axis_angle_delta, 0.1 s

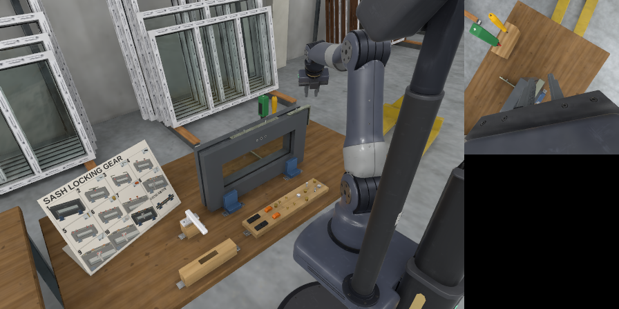R 524 -312 1090, 29 -33 -90, -68 -73 5, 28. Base. Camera -236 648 1629, 67 -47 -57, -61 -79 -6

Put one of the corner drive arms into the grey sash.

position: 0.0 0.1 -0.3; rotation: 0.55 0.07 -0.84 9.0
base: 0.0 0.0 0.0
